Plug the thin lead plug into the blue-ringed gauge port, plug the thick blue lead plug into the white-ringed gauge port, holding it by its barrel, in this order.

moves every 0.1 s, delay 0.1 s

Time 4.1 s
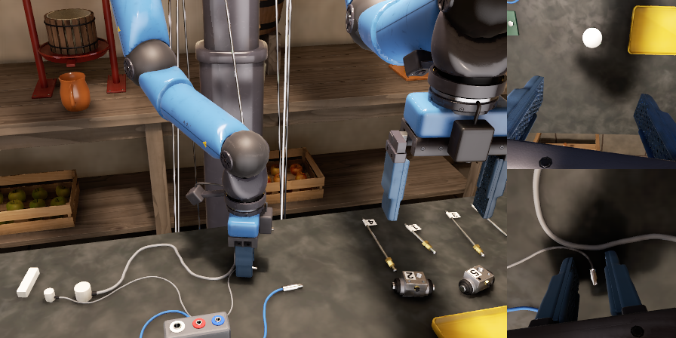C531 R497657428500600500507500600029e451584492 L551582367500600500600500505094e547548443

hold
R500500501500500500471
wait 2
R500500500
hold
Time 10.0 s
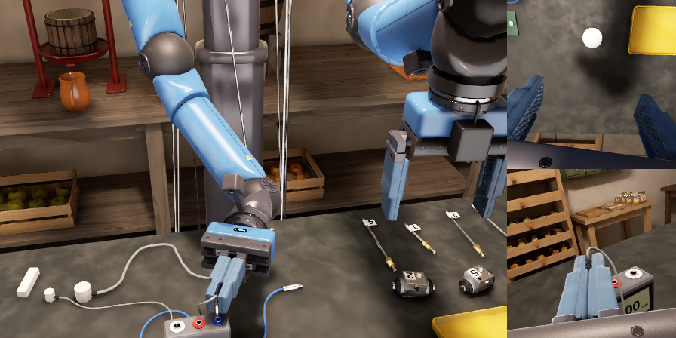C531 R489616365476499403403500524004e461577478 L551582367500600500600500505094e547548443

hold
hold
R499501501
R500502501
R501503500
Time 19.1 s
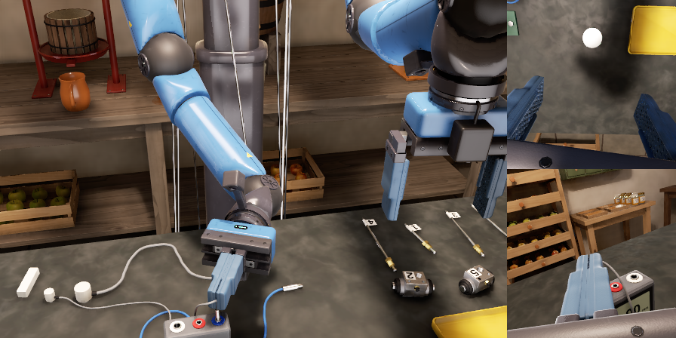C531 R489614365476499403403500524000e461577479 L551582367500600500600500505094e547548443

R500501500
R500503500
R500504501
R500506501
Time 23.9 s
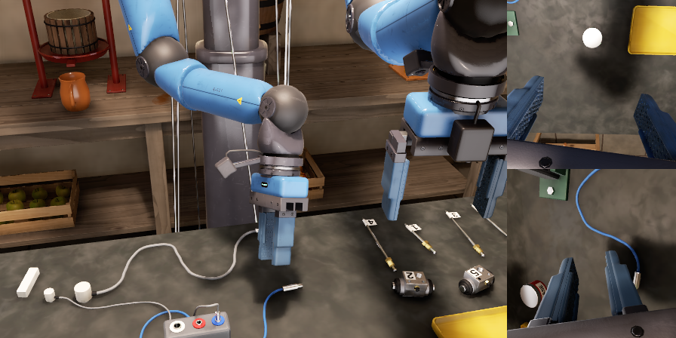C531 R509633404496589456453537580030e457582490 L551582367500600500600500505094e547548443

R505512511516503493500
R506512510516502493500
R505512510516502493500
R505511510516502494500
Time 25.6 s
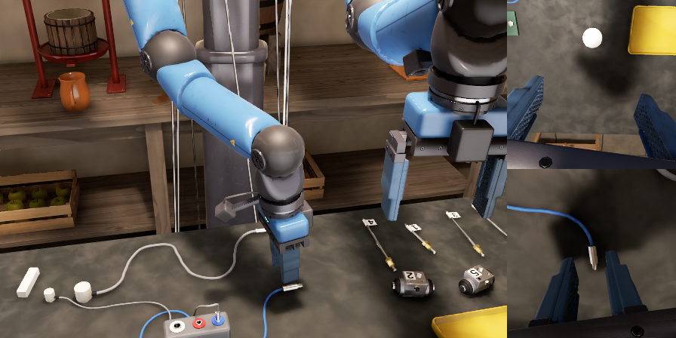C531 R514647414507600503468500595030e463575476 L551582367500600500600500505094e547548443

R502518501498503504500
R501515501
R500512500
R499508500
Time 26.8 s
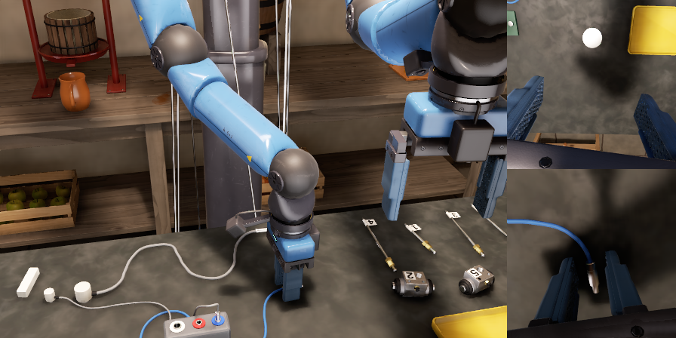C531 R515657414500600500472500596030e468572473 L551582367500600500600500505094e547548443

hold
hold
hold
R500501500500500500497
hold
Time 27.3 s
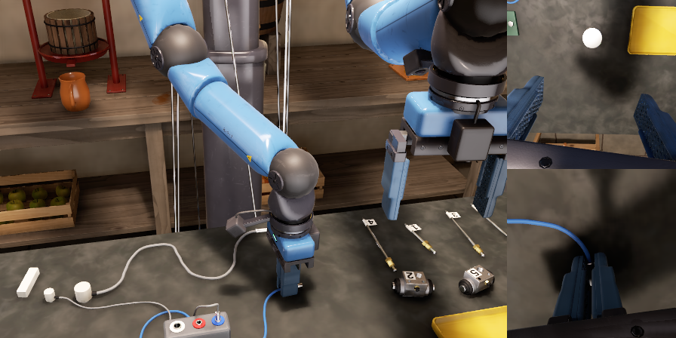C531 R515657415500600500472500596009e468572473 L551582367500600500600500505094e547548443

hold
R500494500
R500486499499500500500
R500483497494499500500
R498484495489497500500
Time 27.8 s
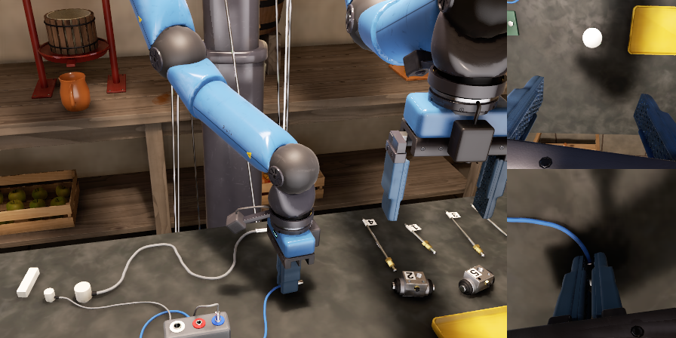C531 R515654414500600499472501596009e467573474 L551582367500600500600500505094e547548443

R495484492485496500500
R494484489483496501500
R492484487483496503500
R490483485483497505500
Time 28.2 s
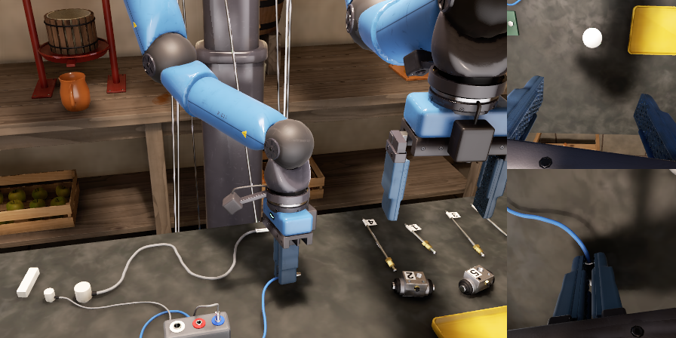C531 R514647411500598478467521592009e461579483 L551582367500600500600500505094e547548443

R490483484483497505500
R490482484483496506500
R489482485483496507500
R489481485484497508500
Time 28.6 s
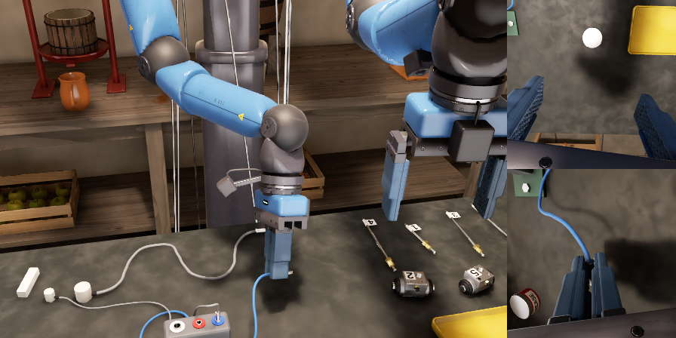C531 R509639404495589454460540582009e458582489 L551582367500600500600500505094e547548443

R489480485484497508500
R489480484484496509500
R488481484485496510500
R488480484485497510500
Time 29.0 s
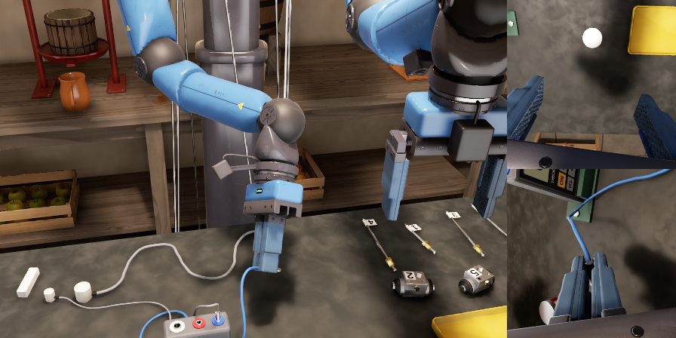C531 R504631397488573433449553568009e455583493 L551582367500600500600500505094e547548443

R487480484485497510500
R487481484486497511500
R486481483487497512500
R486482483487497513500
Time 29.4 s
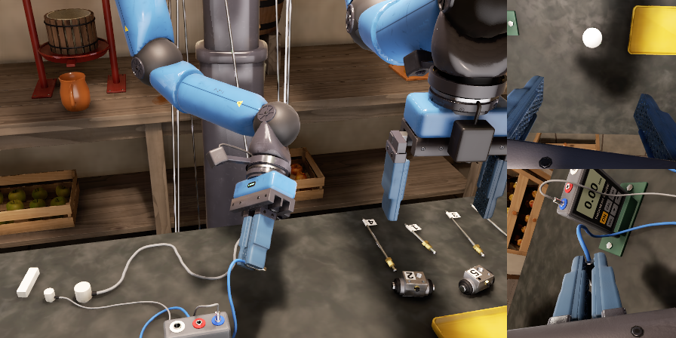C531 R499622389481554418437558553009e454584494 L551582367500600500600500505094e547548443

R486483483488498514500
R486484483489498514500
R485485482490498515500
R485488482491498516500
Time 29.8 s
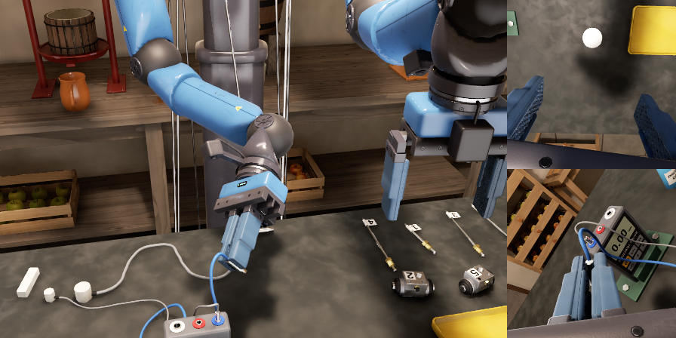C531 R492614381475534409424551540009e453584493 L551582367500600500600500505094e547548443

R485490481492498516500
R484493481493498516500
R484495481494497517500
R485497481496497517500
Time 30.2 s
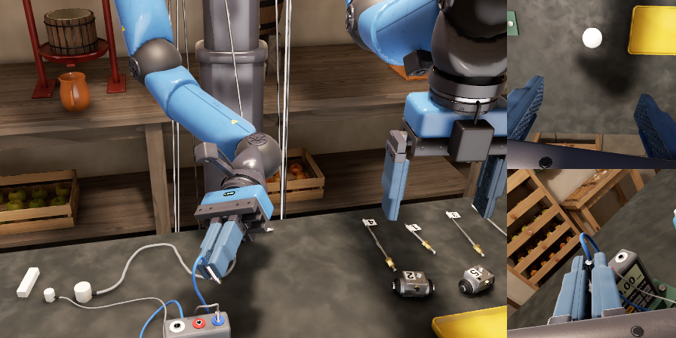C531 R485610373472516405412535532009e454583490 L551582367500600500600500505094e547548443

R485498482497498517500
R485499483497498517500
R488503486498497515500
R493507490500497512500
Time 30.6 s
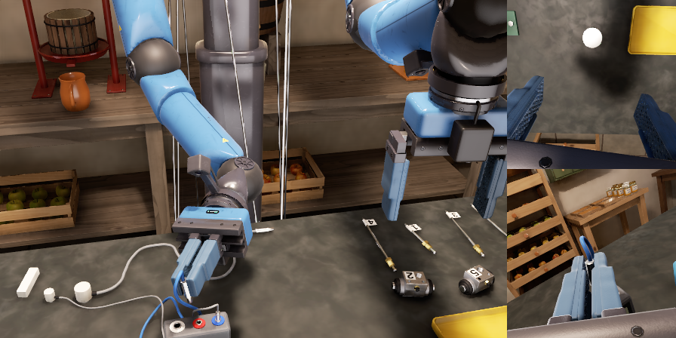C531 R478609364473503404404512527009e453581485 L551582367500600500600500505094e547548443

R497510496501498507500
R499510500500499503500
R499506500500500501500
hold
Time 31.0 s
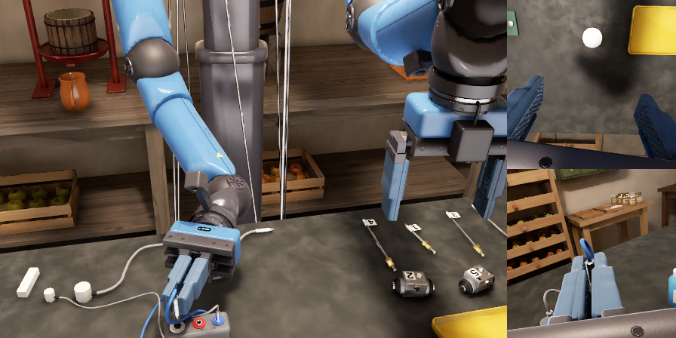C531 R477613362476500403403500524009e454580482 L551582367500600500600500505094e547548443

hold
hold
R498500503
R497500506500500499500
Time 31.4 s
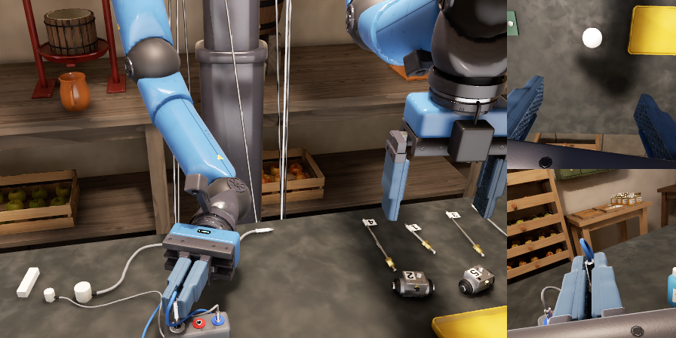C531 R476614361476500403403500524009e454580481 L551582367500600500600500505094e547548443

R496500506
R496501505
R497503503
R500503501
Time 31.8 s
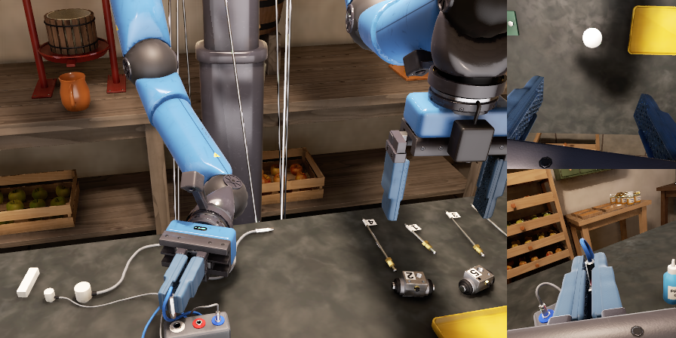C531 R475614364476500403403500524009e452581484 L551582367500600500600500505094e547548443

hold
hold
R500500500
hold
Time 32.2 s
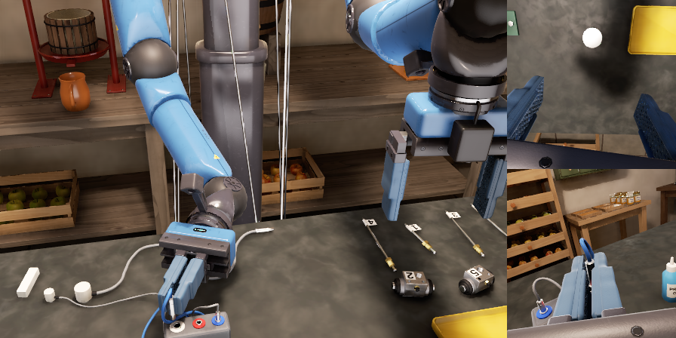C531 R475615364476500403403500524009e452581484 L551582367500600500600500505094e547548443

hold
R501500498
R503500496
R504500495
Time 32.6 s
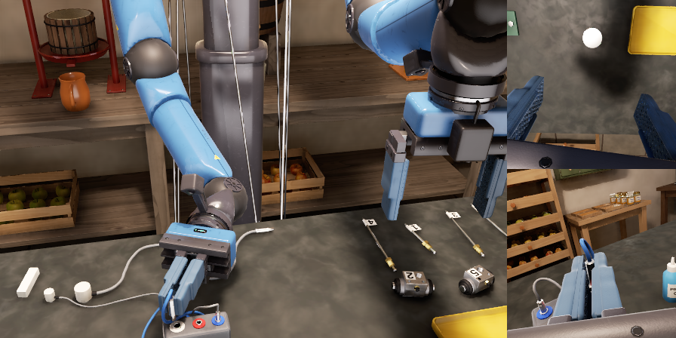C531 R475615363476500403403500524009e453581483 L551582367500600500600500505094e547548443

R504500496
R504499496
R503499496
hold
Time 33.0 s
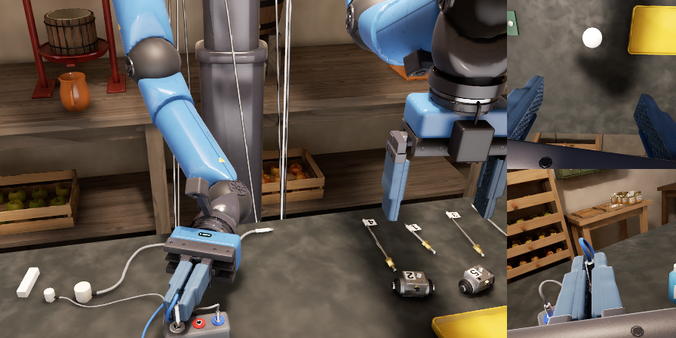C531 R477615361476500403403500524009e454580481 L551582367500600500600500505094e547548443

R499500501
R498500502
R498500502
R499500502
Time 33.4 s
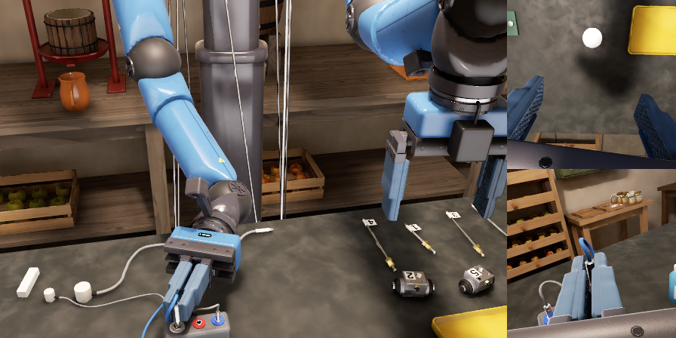C531 R477615361476500403403500524009e455579480 L551582367500600500600500505094e547548443

hold
hold
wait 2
R500501500
R500502500
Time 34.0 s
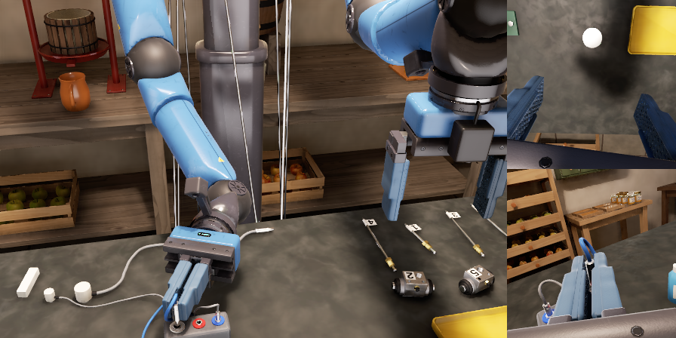C531 R476615362476500403403500524009e454580481 L551582367500600500600500505094e547548443

R500503500
R500504501
R500504501
R500505501
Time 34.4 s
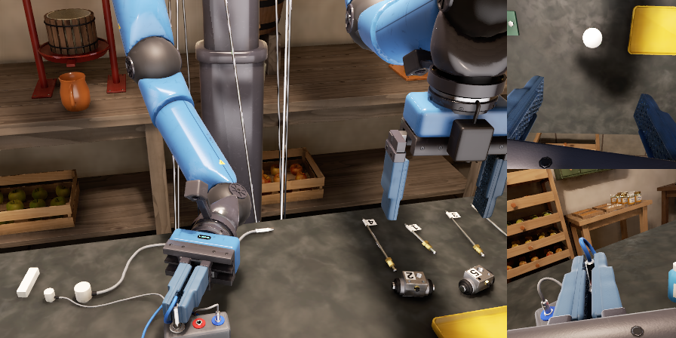C531 R476616362476500403403500524009e455579480 L551582367500600500600500505094e547548443

R500506501
R500507501
hold
hold
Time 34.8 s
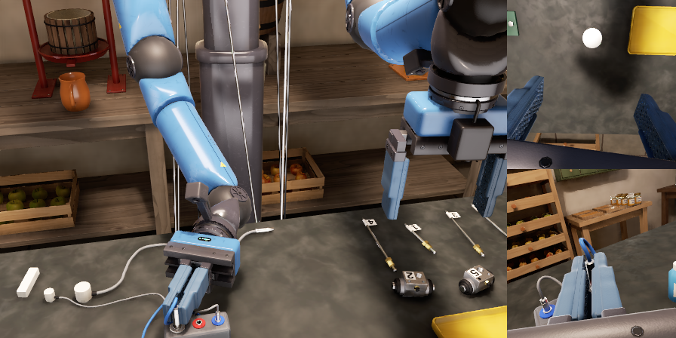C531 R476617362476499403403501524009e455579479 L551582367500600500600500505094e547548443

R500503500
R500501500
R500500500
hold
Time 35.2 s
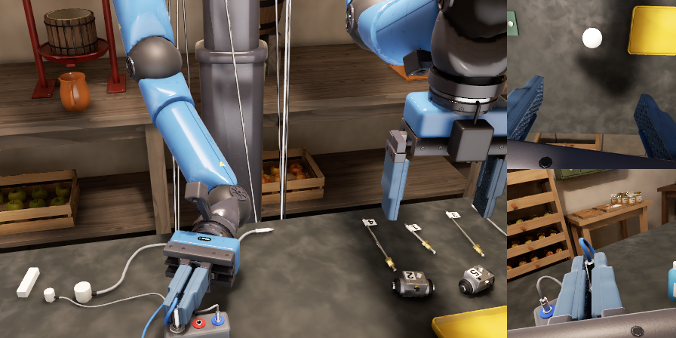C531 R476617362476500403403500524009e455579479 L551582367500600500600500505094e547548443

hold
R500500500500500500505
hold
hold
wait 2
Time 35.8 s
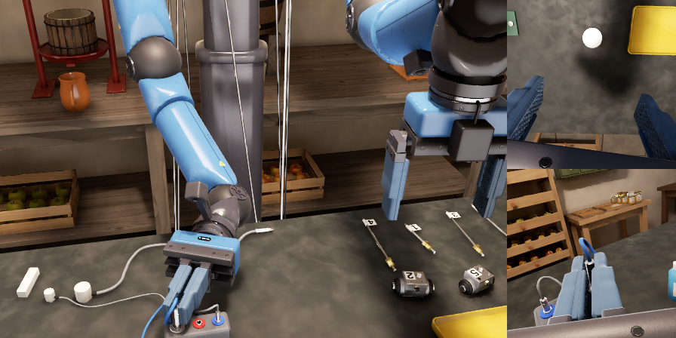C531 R476617362476500403403500524012e455579480 L551582367500600500600500505094e547548443

hold
R500499501500500500486
hold
hold
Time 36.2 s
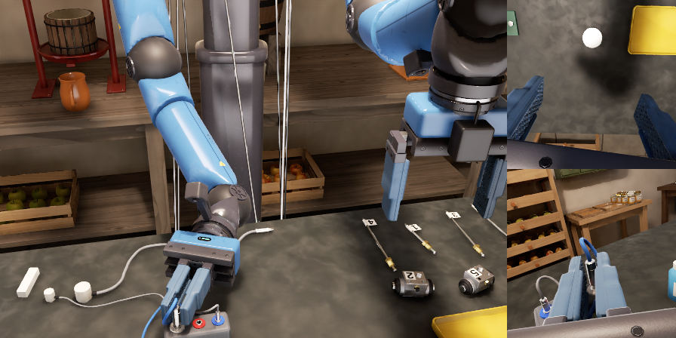C531 R476617362476500403403500524013e455579480 L551582367500600500600500505094e547548443

hold
hold
hold
R500500500
R500502500
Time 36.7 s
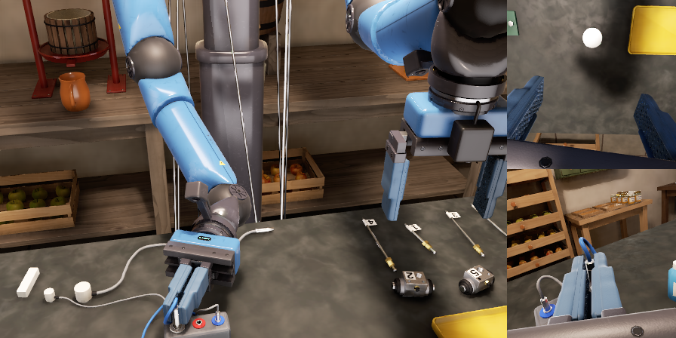C531 R476617362476500403403500524008e455579480 L551582367500600500600500505094e547548443

R500504500501500500500
R500506500
R500508500
R500510500502500499500
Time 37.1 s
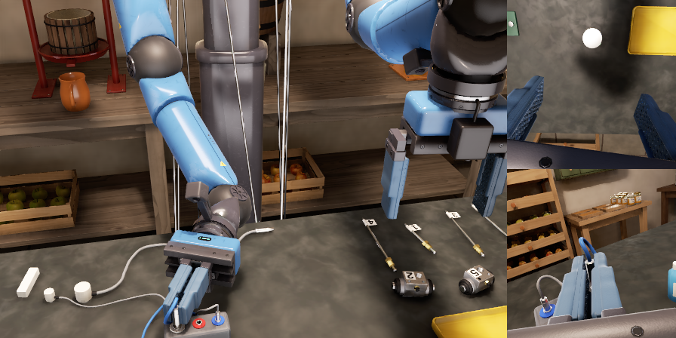C531 R476617362476499403403500524008e455579479 L551582367500600500600500505094e547548443

R500511500
R499512500
R499513500
R499513500504500500500
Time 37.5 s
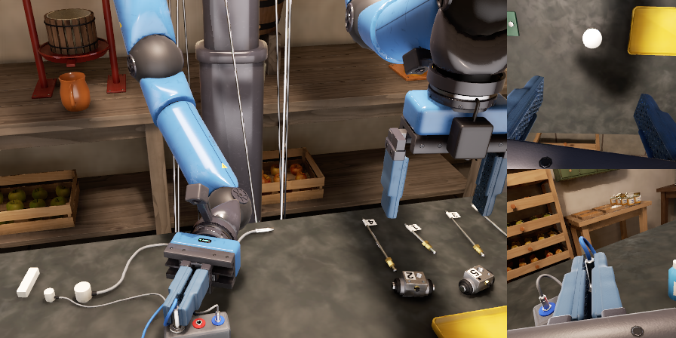C531 R476618362476499403403501524009e456578478 L551582367500600500600500505094e547548443

R500512500
R500510500
hold
hold
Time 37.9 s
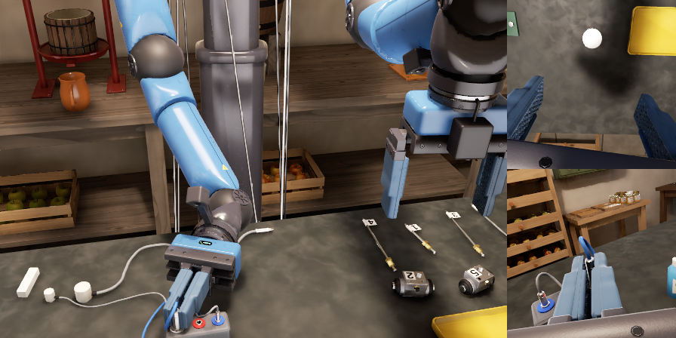C531 R476618362475500403403500525008e456578477 L551582367500600500600500505094e547548443

hold
R499505500502499500500
R499500500501499500500
R499499500
hold
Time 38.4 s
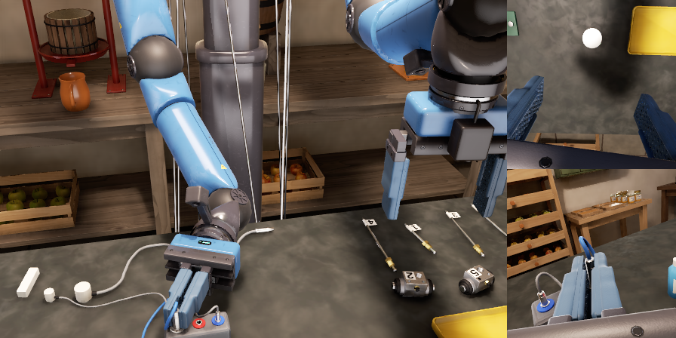C531 R476619362476500403403500524008e456579479 L551582367500600500600500505094e547548443

R500499500
hold
hold
hold
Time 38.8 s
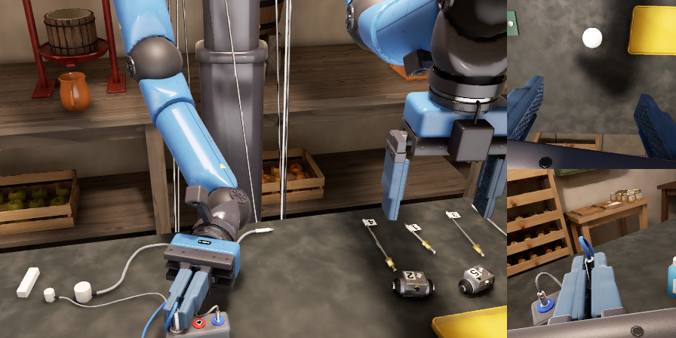C531 R476619362476501403403500524008e455579479 L551582367500600500600500505094e547548443

R499499500499500500514
hold
hold
hold
R500500501
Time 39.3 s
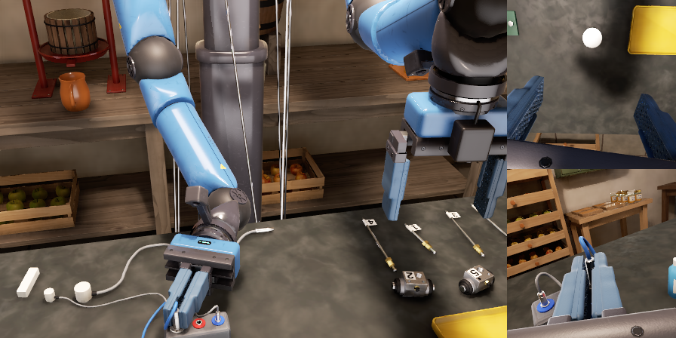C531 R476618362476500403403500524015e455579479 L551582367500600500600500505094e547548443

hold
hold
R500500500
hold
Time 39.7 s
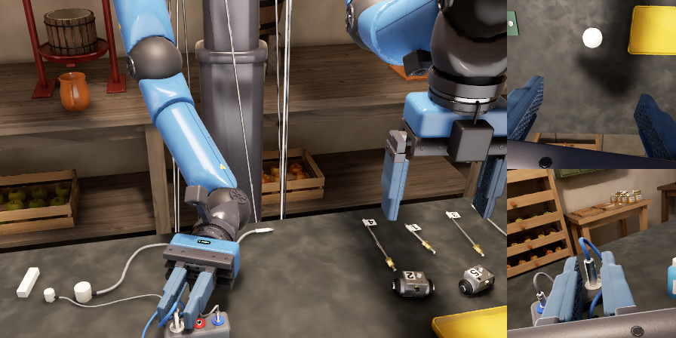C531 R476618362476500403403500524022e455579479 L551582367500600500600500505094e547548443

hold
hold
R501497506
R503493513
R505489520
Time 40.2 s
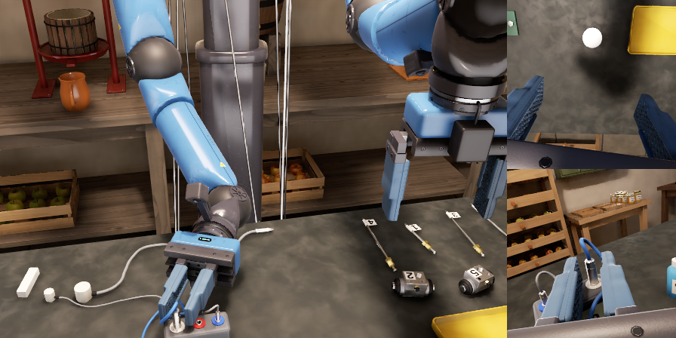C531 R477617363476500403403500524022e455579480 L551582367500600500600500505094e547548443

R507485526
R507482530
R507481531
R506485524
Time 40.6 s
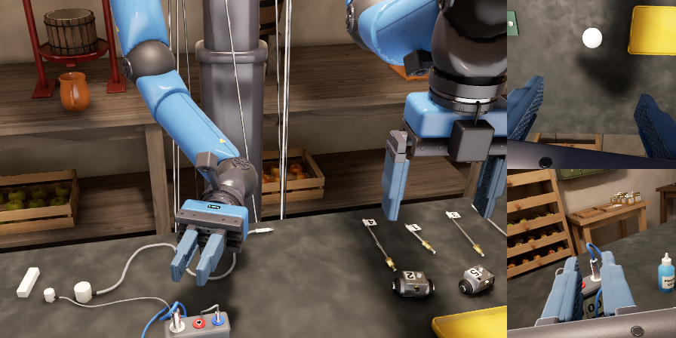C531 R480611375476500403403500524022e450584492 L551582367500600500600500505094e547548443

R504490515
R502495507
hold
hold
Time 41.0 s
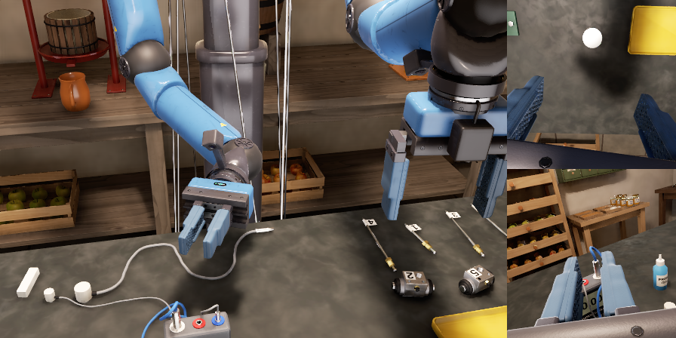C531 R481607381476500403403500524022e447586498 L551582367500600500600500505094e547548443

hold
hold
hold
hold
hold
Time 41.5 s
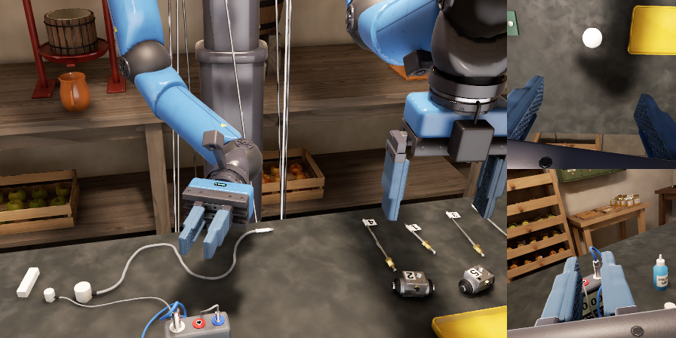C531 R481607381476500403403500524022e447586498 L551582367500600500600500505094e547548443

hold
hold
hold
hold
